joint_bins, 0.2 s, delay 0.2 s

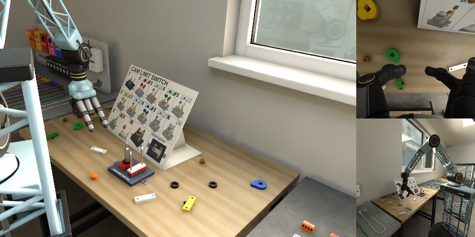R joints 14 37 -17 112 18 33 118, 602 -277 71, -1 0 -100, -94 -34 1, 43, tips 0 -34 158, 30 124 157, 0 32 160, -30 125 157. Torso joints 550. Camera -610 -166 636, 83 -37 -43, -39 -92 3

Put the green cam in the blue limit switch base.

126 134 129 119 130 132 131 72 128 128 128 128 128 128 128 128 128 128 128 128 128
